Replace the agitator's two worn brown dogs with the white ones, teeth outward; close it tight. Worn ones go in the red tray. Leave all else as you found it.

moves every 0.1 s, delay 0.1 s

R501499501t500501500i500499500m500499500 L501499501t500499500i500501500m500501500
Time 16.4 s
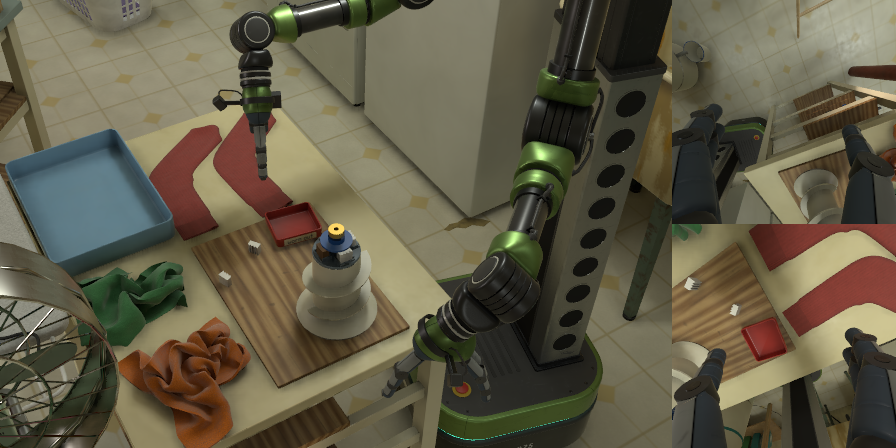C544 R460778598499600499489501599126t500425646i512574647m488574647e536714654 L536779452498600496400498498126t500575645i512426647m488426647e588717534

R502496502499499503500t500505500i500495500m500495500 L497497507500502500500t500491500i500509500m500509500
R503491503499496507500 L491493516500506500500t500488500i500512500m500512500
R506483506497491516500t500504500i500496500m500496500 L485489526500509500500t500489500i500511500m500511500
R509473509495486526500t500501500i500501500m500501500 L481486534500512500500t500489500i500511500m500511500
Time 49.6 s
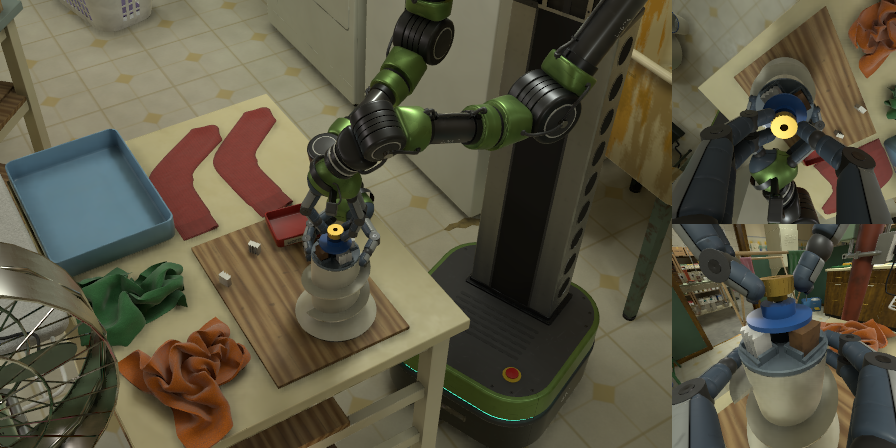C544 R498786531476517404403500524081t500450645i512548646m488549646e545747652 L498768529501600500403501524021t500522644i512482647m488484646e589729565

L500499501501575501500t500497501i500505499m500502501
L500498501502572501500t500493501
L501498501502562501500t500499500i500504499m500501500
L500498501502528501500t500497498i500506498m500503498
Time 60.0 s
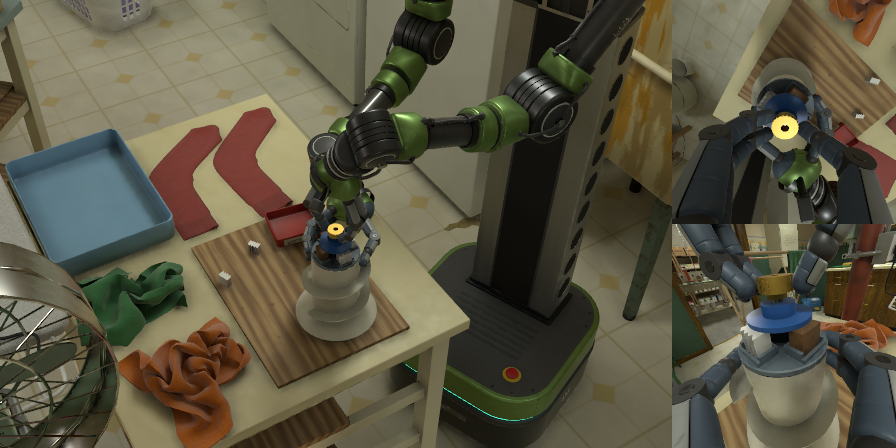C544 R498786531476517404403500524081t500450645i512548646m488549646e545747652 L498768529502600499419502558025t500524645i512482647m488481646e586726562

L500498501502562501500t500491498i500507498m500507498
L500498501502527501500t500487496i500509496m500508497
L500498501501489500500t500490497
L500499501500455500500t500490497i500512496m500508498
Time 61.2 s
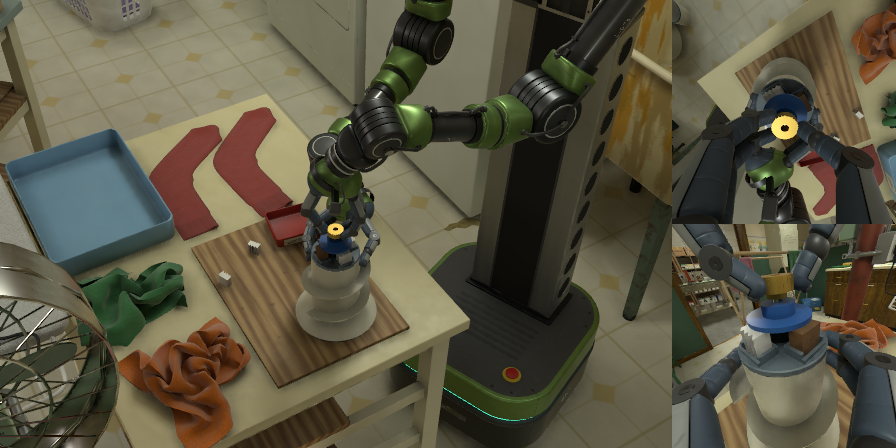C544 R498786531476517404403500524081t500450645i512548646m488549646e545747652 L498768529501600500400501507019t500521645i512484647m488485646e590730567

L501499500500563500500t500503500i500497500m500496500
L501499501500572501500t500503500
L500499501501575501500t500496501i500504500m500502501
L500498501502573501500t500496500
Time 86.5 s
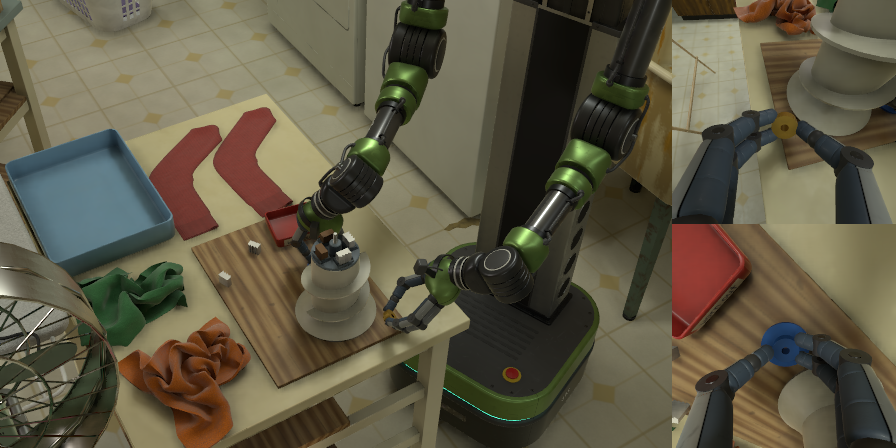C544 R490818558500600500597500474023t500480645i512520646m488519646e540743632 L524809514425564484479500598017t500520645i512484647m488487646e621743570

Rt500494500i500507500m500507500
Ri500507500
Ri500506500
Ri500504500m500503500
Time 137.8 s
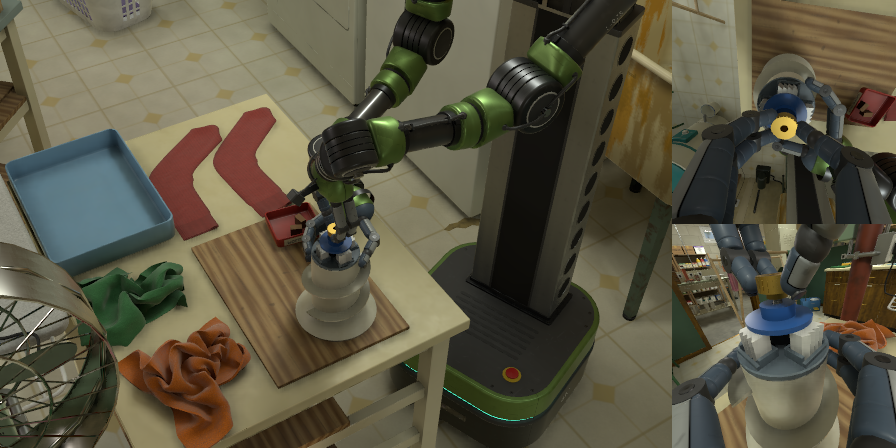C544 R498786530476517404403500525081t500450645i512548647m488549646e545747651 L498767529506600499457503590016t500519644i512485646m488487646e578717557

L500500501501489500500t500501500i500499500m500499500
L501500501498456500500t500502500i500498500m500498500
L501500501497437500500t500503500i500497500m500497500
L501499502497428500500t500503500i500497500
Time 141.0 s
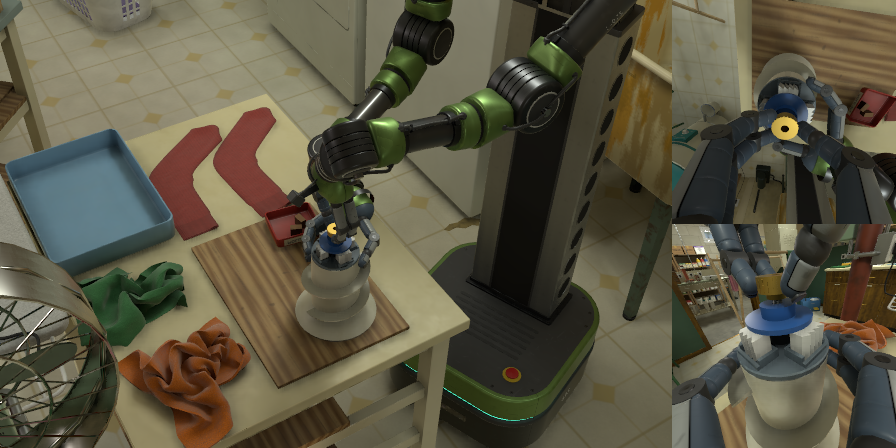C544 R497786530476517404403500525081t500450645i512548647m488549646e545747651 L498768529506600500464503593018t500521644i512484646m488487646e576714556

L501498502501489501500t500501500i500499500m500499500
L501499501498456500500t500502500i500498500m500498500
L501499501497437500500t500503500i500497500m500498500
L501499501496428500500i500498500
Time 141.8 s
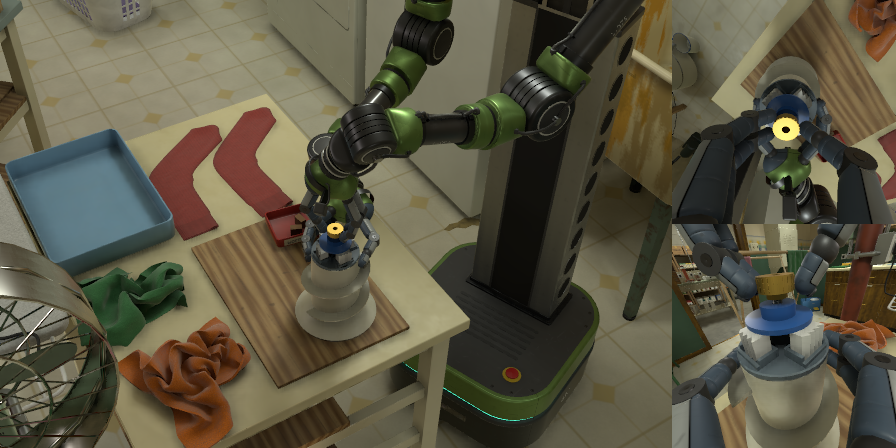C544 R497786530476517404403500525081t500450645i512548647m488549646e545747651 L498768529507600501403507524024t500525646i512484647m488483647e585726563

L500499501501512501500t500489497i500506497m500509497
L501499500502545501500t500486495i500508496m500511496
Rt500525498i500479498 L501499500503564501500t500492498i500506498m500506498
L501499500504572501500
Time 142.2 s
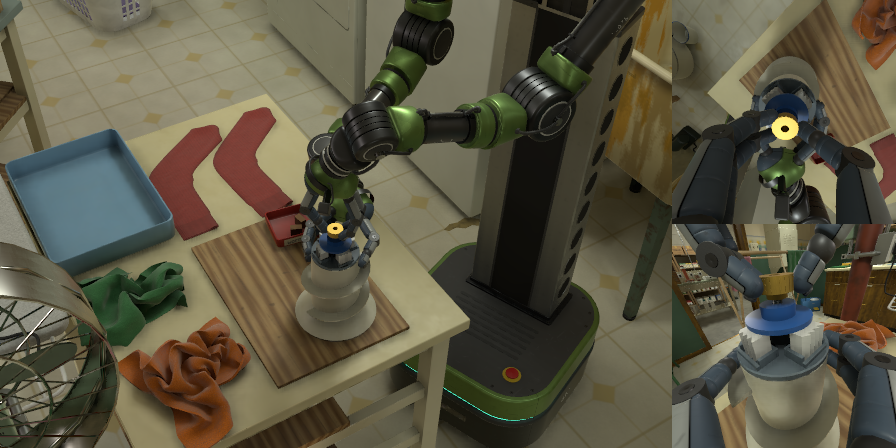C544 R497786530476517404403500524081t500450645i512548647m488549646e545747651 L498768529507600500406506533018t500521644i512486646m488486646e586727564

L501499501505575501500t500491498i500507498m500506498
L501499501506573501500t500490497m500507498
L501499501506562501500t500494498i500505498m500504499
L501498502503527501500t500498500i500502500m500501500
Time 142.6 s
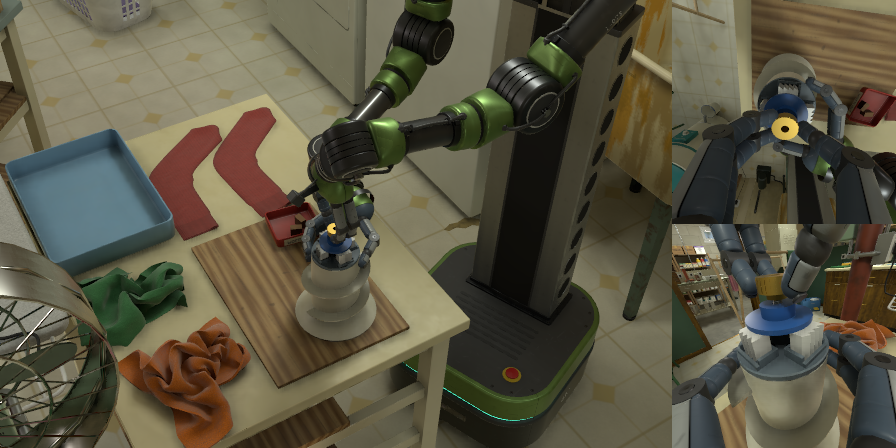C544 R497786530476517404403500525081t500450645i512548647m488549646e545747652 L498768529506600500465502594018t500521645i512485646m488486646e576714556

L501499502500488501500t500501500i500499500m500499500
L501499501498455500500t500503500i500498500m500498500
L501500501497437500500t500504500i500497500m500497500
L501499501497427500500
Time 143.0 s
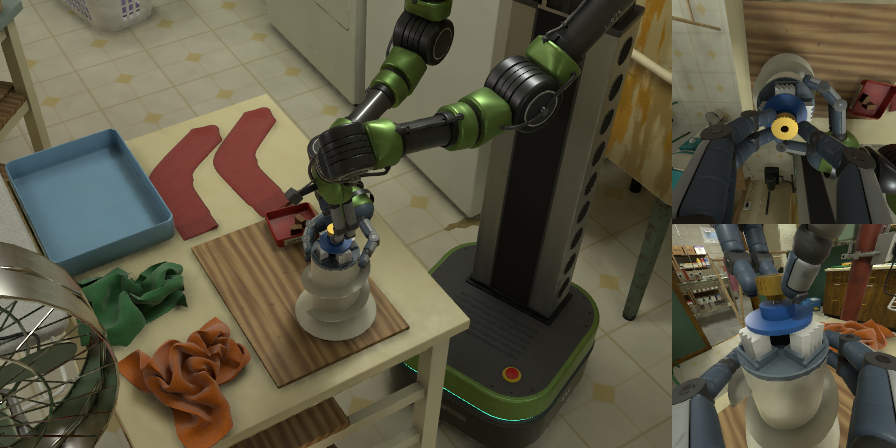C544 R497786530476517404403500525081t500450645i512548646m488549646e545747652 L498768529506600500450503586022t500523645i512483646m488484646e577716556

L501499501496424500500t500496500i500499500m500502500
L500498501496427501500m500501500
L499498501496438502500t500497499i500503499m500503499
L500498501498473502500t500494498i500507498m500505498
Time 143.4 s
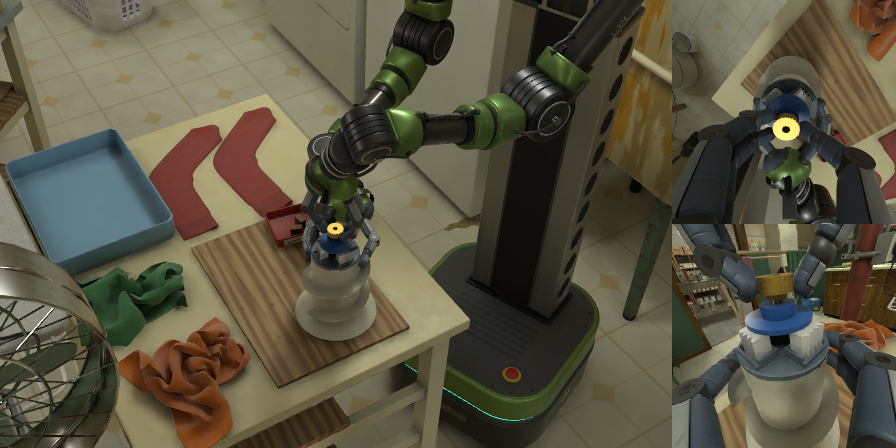C544 R498786530476517404403500525081t500450645i512548647m488549646e545747651 L498768529507600501403507524022t500523645i512482646m488484646e586726563

L500499500501512501500t500490496i500510497m500508497
L501499500503545501500t500492497i500507498m500506498
L501499500504564501500t500491497i500507498m500506498
L501499500504572501500
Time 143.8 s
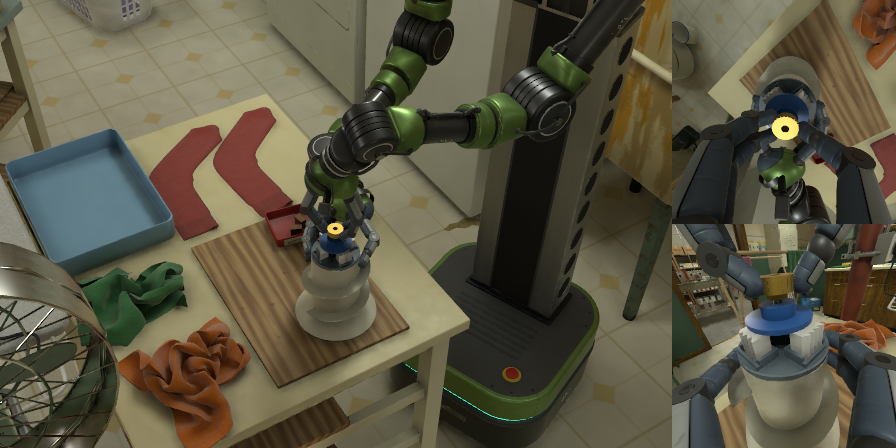C544 R498786530476517404403500525081t500450645i512548646m488549646e545747651 L498768529507600501406506533018t500521644i512484646m488487645e586727564

L501499501505575502500t500490497i500508497
L501499501505573502500i500509497m500506498
L501499501506566501500
L501498502505546501500t500489497
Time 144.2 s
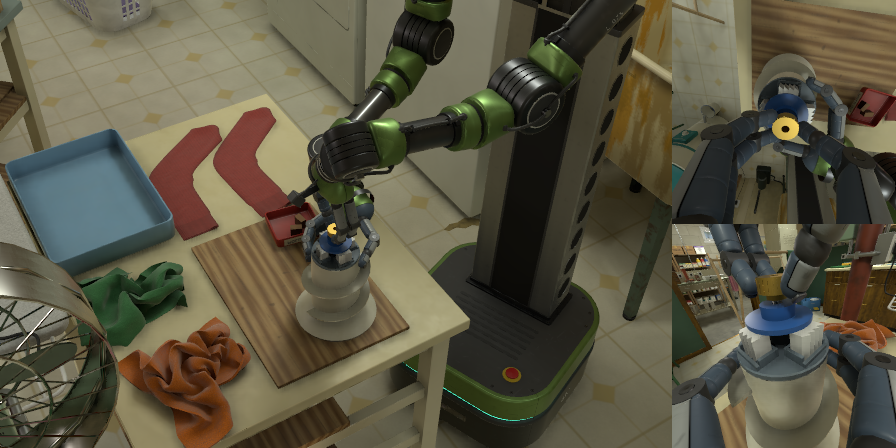C544 R498786530476517404403500525081t500450645i512548646m488549646e545747651 L498768529506600499458503591018t500521644i512485646m488487645e578718557

L501498502503526500500t500493498i500506498m500503499
hold
L501499502t500493498i500508498m500505499
Lt500492497i500510497m500506498
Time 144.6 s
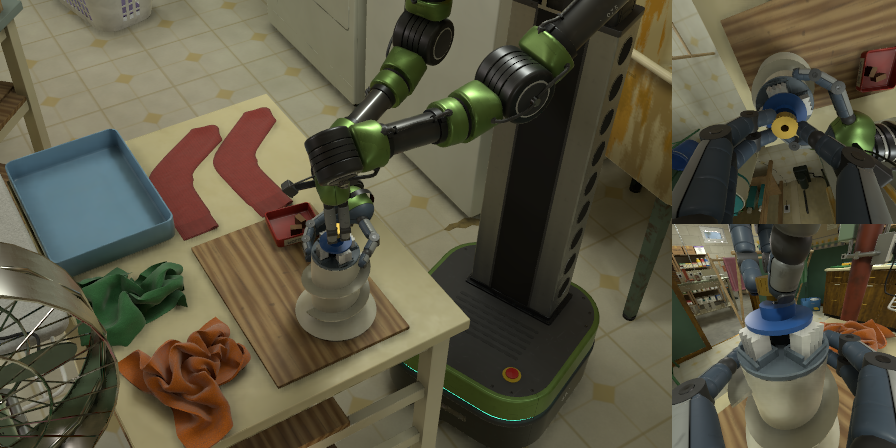C544 R498786530476517404403500525081t500450645i512548646m488549646e545747652 L498768529506600501488500599018t500521644i512484646m488487645e572709554

Lt500491497i500511497m500507498
L501499501500497500500t500493498i500508498m500505498
L501499501499481500500t500498499i500503499m500502499
L501500501498462500500t500501500i500499500m500499500
L500500501497443500500t500502500i500498500m500498500
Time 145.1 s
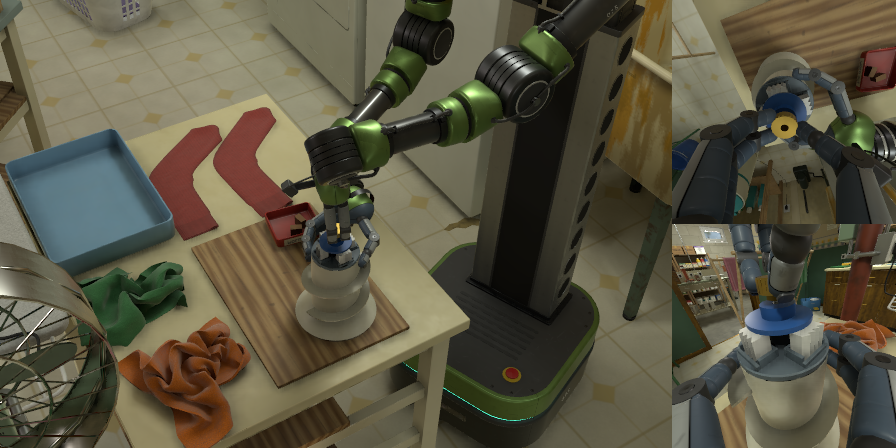C544 R498786530476517404403500525081t500450645i512548646m488549646e545747652 L498768529506600501484500599018t500520644i512483646m488486646e573710554

L500499501496432500500t500503500i500497500m500497500
L499499501496426500500
L499499501496425501500t500502501i500504500m500502500
L499499502496428501500t500502501i500504500
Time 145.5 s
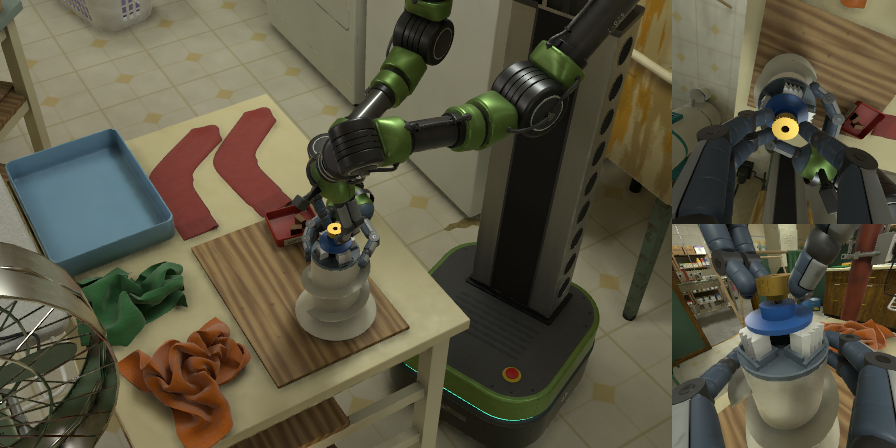C544 R498786530476517404403500525081t500450645i512548646m488549646e545747652 L498768529507600500427505568024t500524644i512481646m488483646e582722560

L499498502497438502500
L499498502499473502500t500497500i500501500m500501500
L499499501501511501500t500492498i500504498m500505498
L500499501502545501500t500488496i500507497m500509497
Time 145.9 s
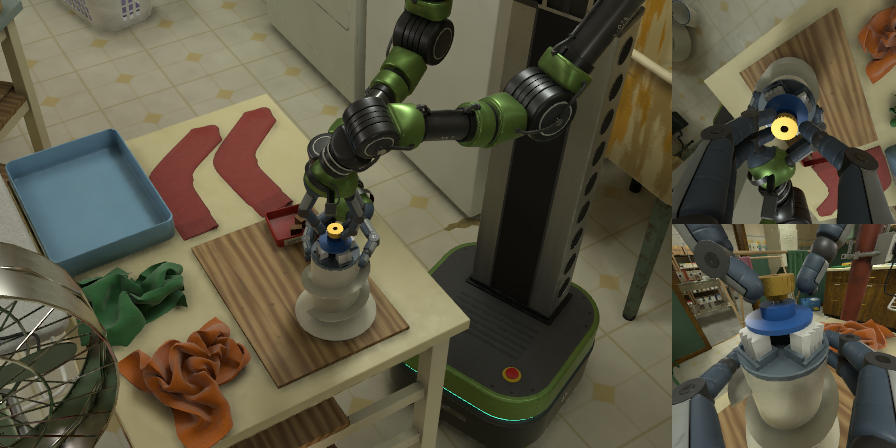C544 R497786530476517404403500525081t500450645i512548646m488549646e545747651 L498768529506600501401506508023t500524645i512484646m488484647e587728565

L500499500503563501500t500489496i500508497m500509497
L500499500504572501500t500490497i500510497m500510497
L500499501505575501500
L500499501505573501500
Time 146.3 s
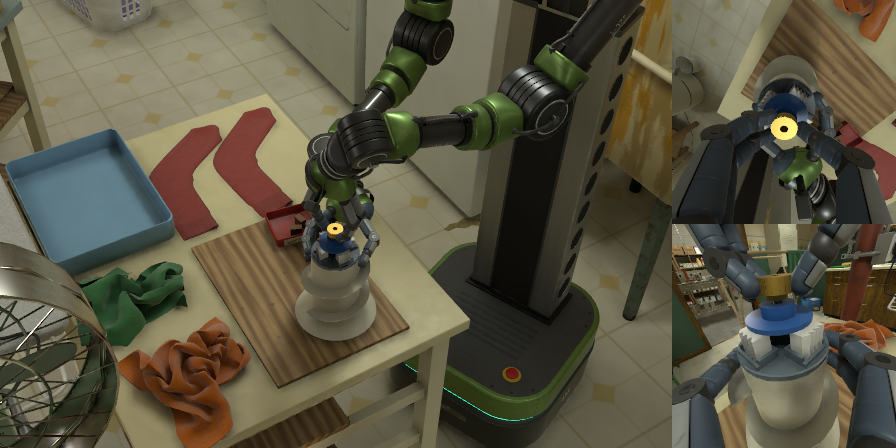C544 R497786530476517404403500525081t500450645i512548646m488549646e545747651 L498768529507600500419506559018t500520644i512485646m488486646e583723561

L500498502506563501500t500493498i500507498m500507498
L500498502504528501500t500498499i500502499m500502499
L500499502501489501500t500501500i500499500m500499500
L501499501498455500500t500502500i500498500m500498500
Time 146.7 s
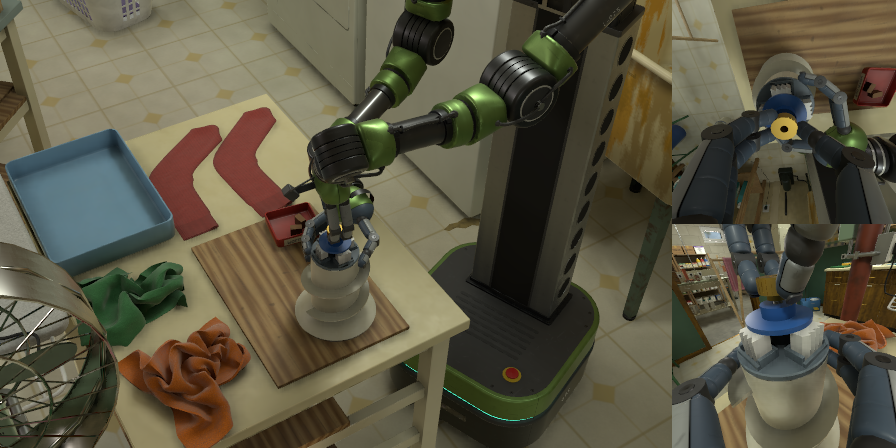C544 R497786530476517404403500525081t500450645i512549646m488549646e545747651 L497768529506600500473501596018t500521644i512484646m488485646e574712555

L501500501497436499500t500503500i500497500m500498500
L502499501497427500500i500498500
L501499502496425500500t500498501m500503500
L501499501496428501500m500501500
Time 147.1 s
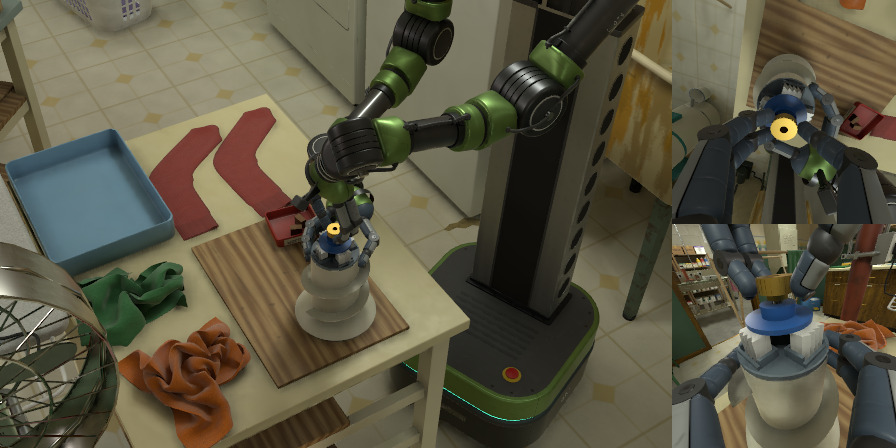C544 R497786530476517404403500525081t500450645i512548646m488549646e545747651 L497768529507600500426505567024t500523644i512481646m488482647e581721559

L500499501497439501500t500497500i500503500m500504499
L500499501499473502500t500493497i500508498m500507497
L500499501501512501500t500490496i500510497m500510496
L501499501502545501500i500508497
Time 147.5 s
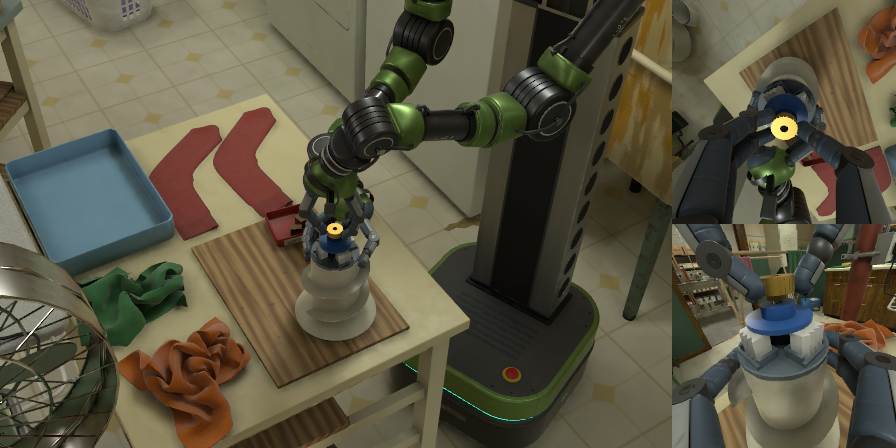C544 R497786530476517404403500525081t500450645i512548646m488549646e545747651 L497768529506600501401506508019t500520644i512483646m488485646e587728565

L501499500503564501500t500490497i500509497
L501499500504572501500m500508498
L500499501505575501500
L500499501506572501500i500509497
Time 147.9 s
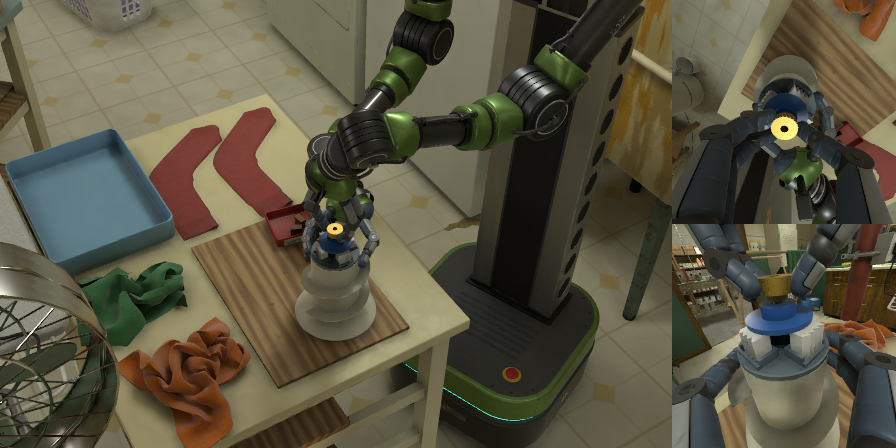C544 R497786530476517404403500525081t500450645i512548646m488549646e545747651 L498768529507600500420506559018t500520644i512484646m488487646e583723561

L500498501506562501500t500493498i500507498m500506498
L501498501504528501500t500498499i500502499m500502499
L501499502501489501500t500501500i500499500m500499500
L501499501498456500500t500502500i500498500m500498500
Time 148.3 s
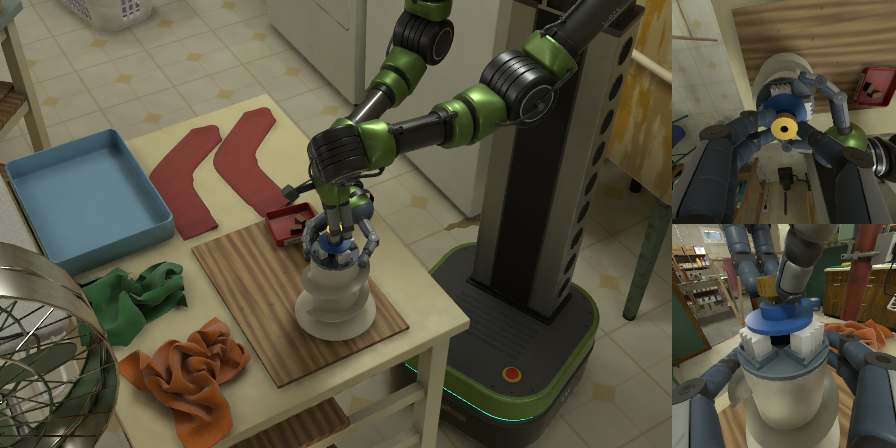C544 R497786530476517404403500525081t500450645i512549646m488549646e545747651 L498768529506600500473501596018t500520644i512483646m488486646e574712555

L501499501496436500500t500503500i500498500m500498500
L501499501496428500500i500498500
L501499502496425500500t500502501i500503501
L501499501497428501500t500502501
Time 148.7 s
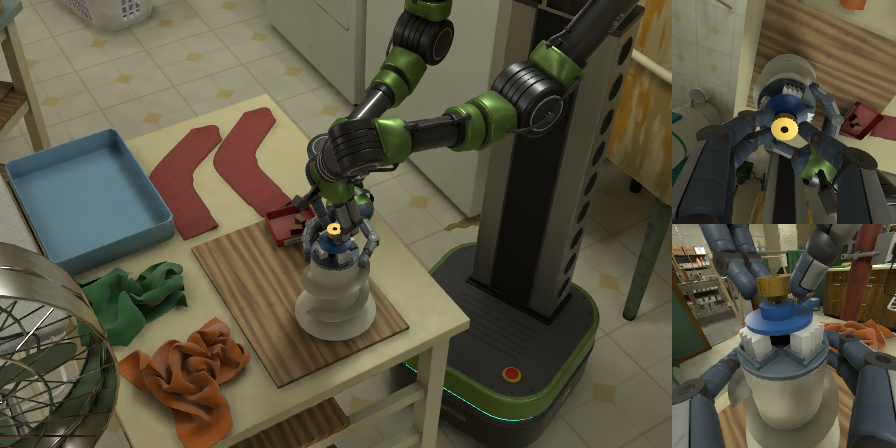C544 R497786530476517404403500525081t500450645i512549646m488549646e545747651 L498768529507600500427505568024t500523644i512481646m488483646e582722560

L500499501497438501500
L500499501499473502500t500498500i500501500m500502500
L500499501501512501500t500492498i500504498m500506499
L501499501502545501500t500487496i500508497m500509497
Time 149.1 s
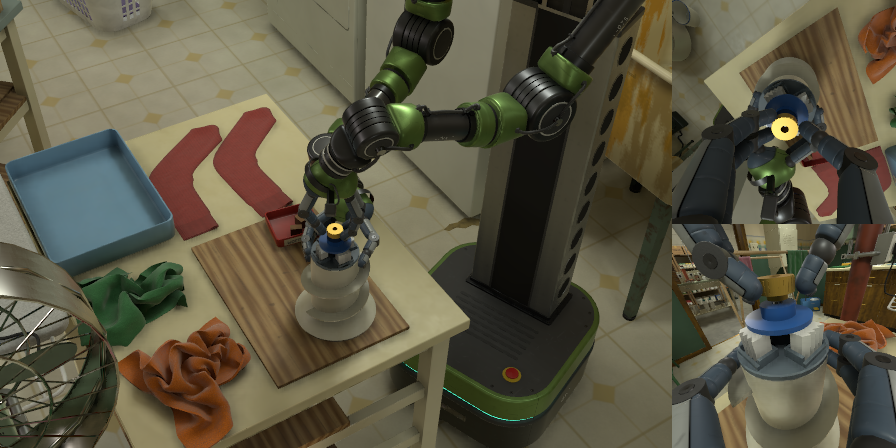C544 R497786530476517404403500525081t500450645i512549646m488549646e545747651 L498768529506600501400506508024t500525645i512484647m488483646e587728566

L501499501503563501500t500488496i500509497m500509497
L501499500504572501500i500510497m500510497
L500499501505575501500i500509497
L500499501505573501500t500489497m500508497
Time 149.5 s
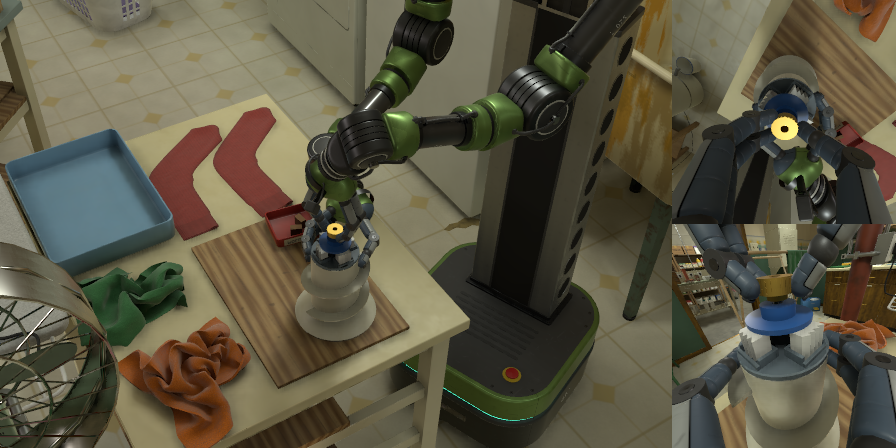C544 R497786530476517404403500525081t500450645i512548646m488549646e545747651 L498768529507600500426505567018t500521644i512485646m488486646e581720559

L500499501505562501500t500492498i500506498m500506498
L500498502503527501500t500497499i500502499m500502499
L501499502501488501500t500501500i500499500m500499500
L501499501498455500500t500503500i500498500m500498500
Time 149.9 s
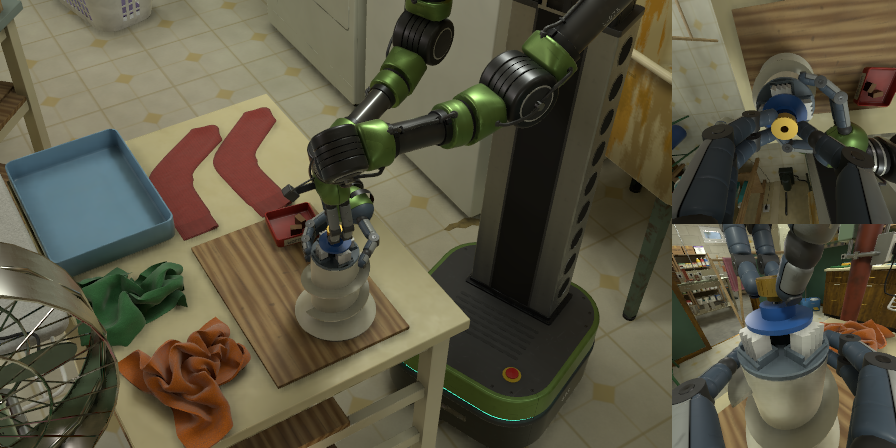C544 R497786530476517404403500525081t500450645i512549646m488549646e545747652 L498768529506600500474502596018t500521645i512485646m488486646e574712555

L501500501497436500500t500504500i500498500m500498500
L501499501496427500500i500498500
L501499501496425501500t500497501i500500501m500502500
L500498501496427501500i500501500m500501500
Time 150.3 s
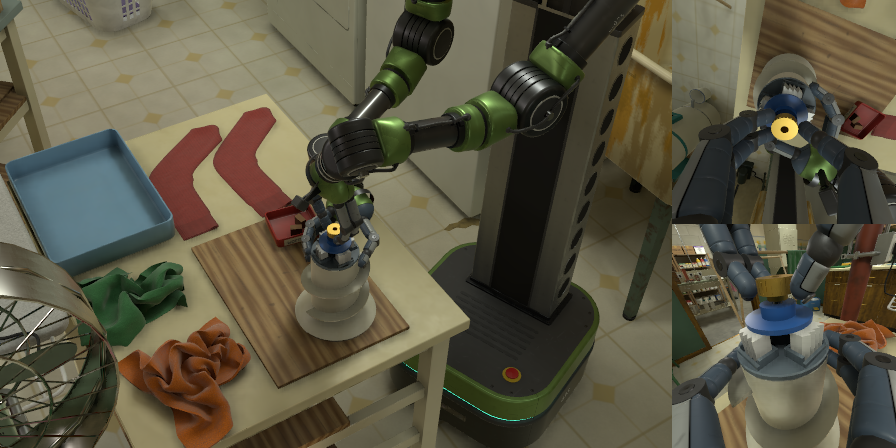C544 R497786530476517404403500525081t500450645i512549646m488549646e545747652 L498768529507600500420506560025t500525645i512482646m488483646e584724562

L500498501497438502500t500498500i500504499m500503499
L500499501499473502500t500494497i500507497m500506498
L500499500501512501500t500490496i500510497m500509497
L500499500502545501500t500490496
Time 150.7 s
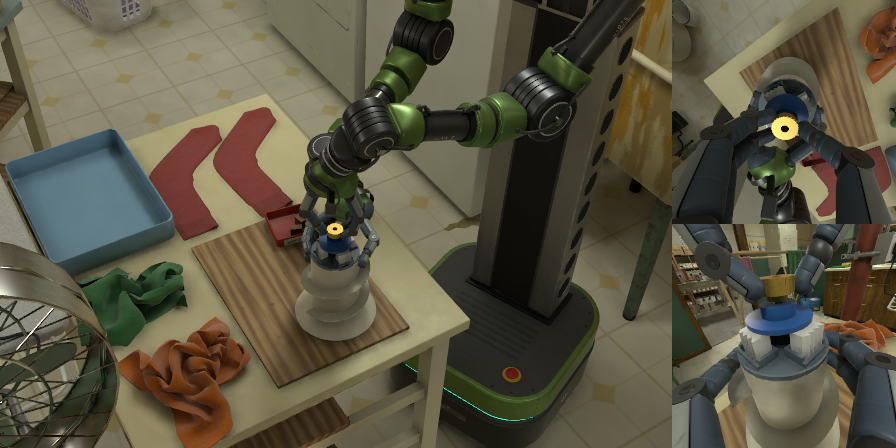C544 R497786530476517404403500525081t500450645i512548646m488549646e545747651 L498768529506600501400506507020t500522645i512484646m488485646e587729566

L500499500503563501500t500490497i500510497m500508498
L501499500504572501500t500490497
L500499501505575502500
L500499501506573501500
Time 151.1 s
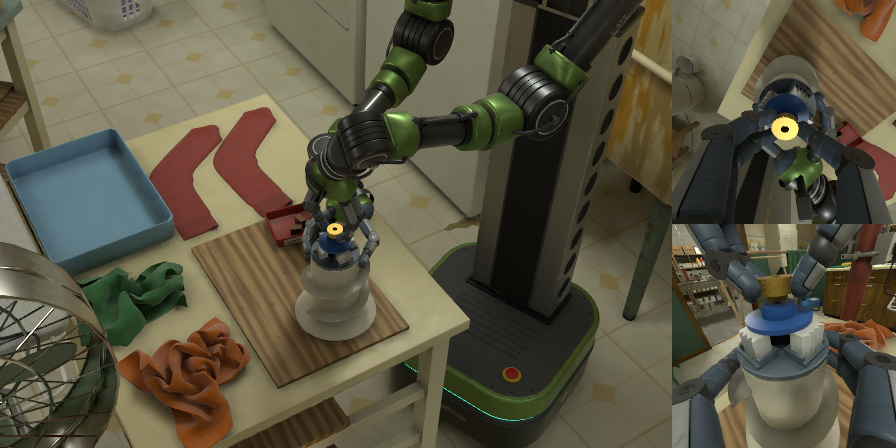C544 R497786530476517404403500525081t500450645i512549646m488549646e545747651 L498768529507600500419506559018t500521644i512484646m488487646e583723561

L500499502506563501500t500492498i500507498m500505498
L501499502503528501500t500497499i500502499m500502499
L501499502501489501500t500501500i500499500m500499500
L501499501498455500500t500502500i500498500m500498500
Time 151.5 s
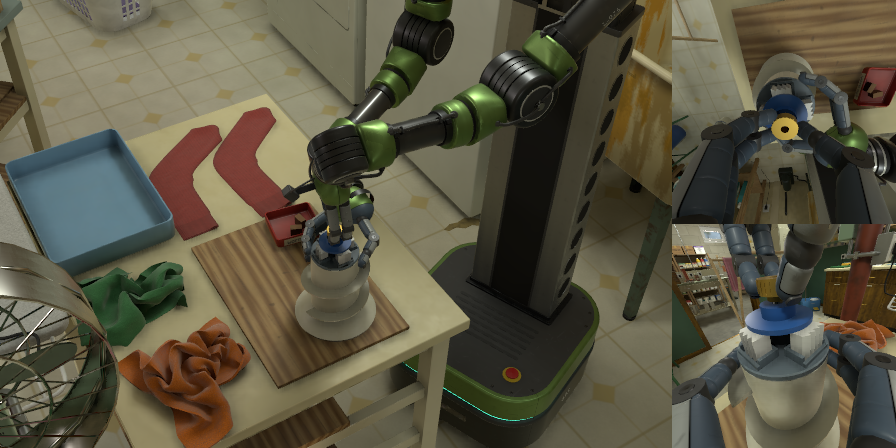C544 R497786530476517404403500525081t500450645i512549646m488549646e545747651 L498768529506600500474501596018t500521645i512484646m488487646e574712555

L501499501497436499500t500504500i500497500m500498500
L501499501497427500500
L501499502496425500500t500501501i500504500
L501499501496428501500t500497500i500504499m500503499
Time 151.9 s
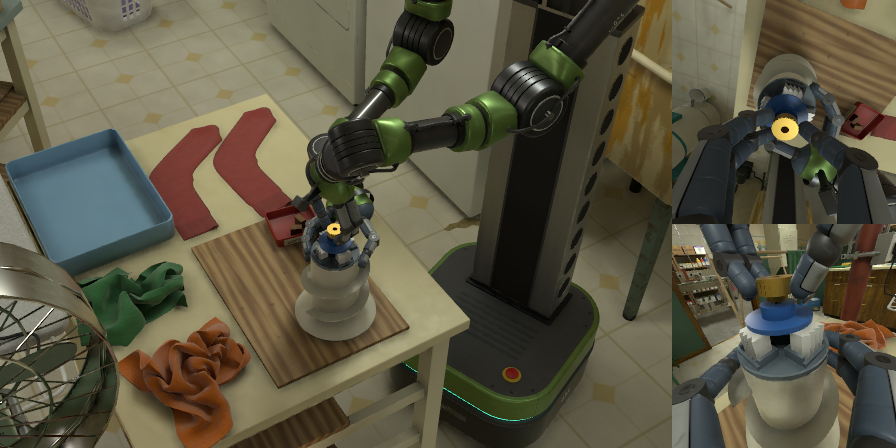C544 R497786530476517404403500525081t500450645i512548646m488549646e545747651 L498768529507600500420505560025t500525645i512481646m488484646e584724561

L500499501497438501500t500491498i500507498m500507498
L500499501499473502500t500501500i500502500m500502500
L500499501501512501500t500498500i500501500
L501499501502545501500t500494498i500504499m500506498
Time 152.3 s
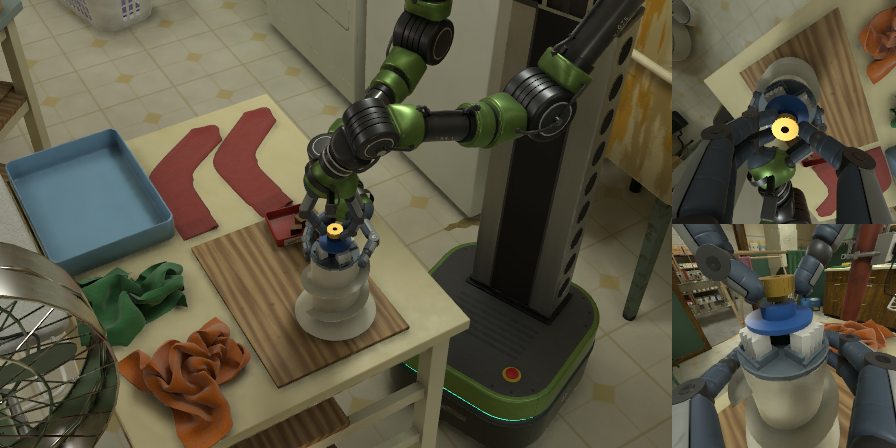C544 R497786530476517404403500525081t500450645i512549646m488549646e545747651 L498768529506600501400506507020t500522645i512485646m488485646e587728566

L501500501503564501500t500488496i500508497m500509496
L501500500504572501500i500509497
L500499500505575501500i500509497m500508497
L500499501505572501500t500489497
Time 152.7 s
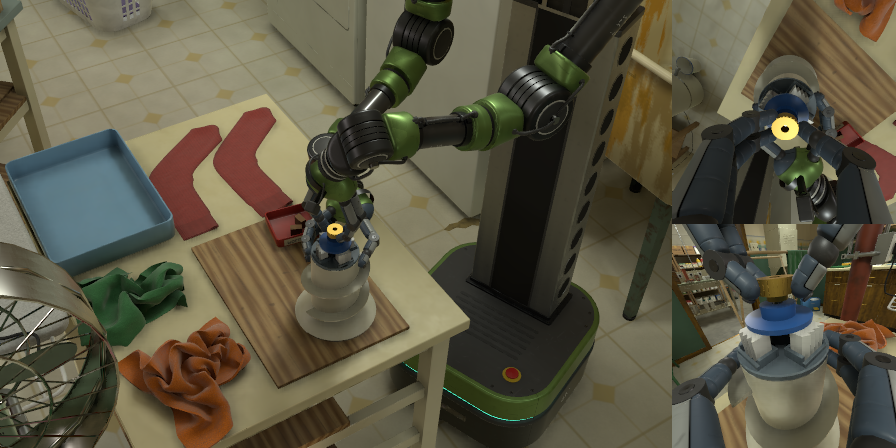C544 R497786530476517404403500525081t500450645i512548646m488549646e545747651 L498768529507600500420506559018t500522644i512485646m488486645e583723561

L501499501506565501500
L501498502505547501500
hold
hold
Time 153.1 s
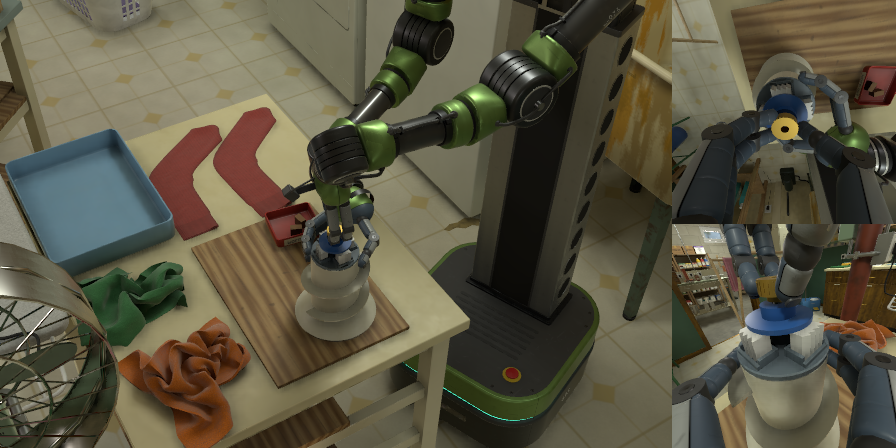C544 R497786530476517404403500525081t500450645i512549646m488549646e545747651 L498768529506600500478501598018t500521645i512485646m488486646e574711555

hold
hold
hold
L501499501499481500500t500493498i500508498m500507498
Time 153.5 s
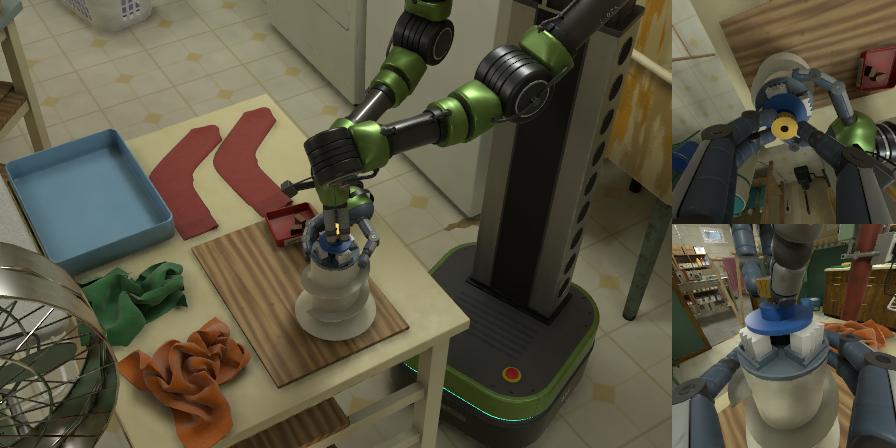C544 R497786530476517404403500525081t500450645i512549646m488549646e545747652 L498768529506600501488500599018t500521645i512485646m488486646e572709554

L501499501498461500500t500498499i500503499m500502499
L501499501497442500500t500501500i500499500m500499500
L501499501496432499500t500502500i500497500m500498500
L501499501496426500500t500503500i500496500m500498500
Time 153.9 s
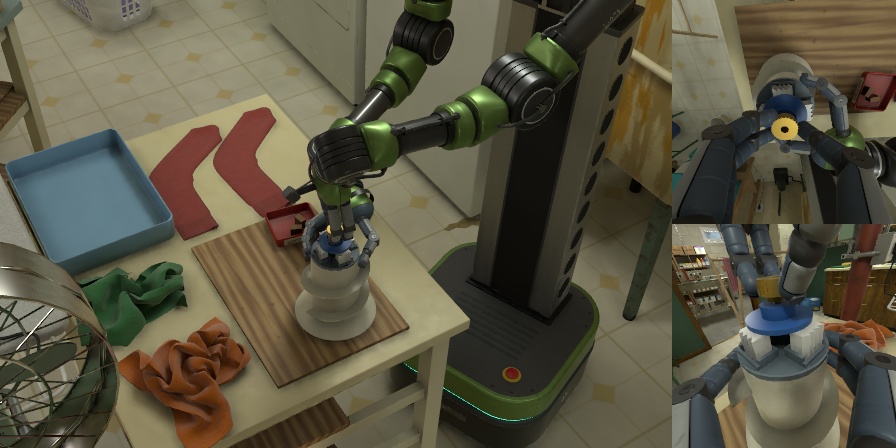C544 R497786530476517404403500525081t500450645i512548646m488549646e545747652 L498768529506600500450503587020t500522645i512484646m488484646e579719558

L500499502496425500500t500501501i500499501m500502501
L500498501496428501500t500496499i500503499m500503499
L499498501497438502500t500490498i500508498m500507498
L499498501499473502500t500487496i500510497m500509497
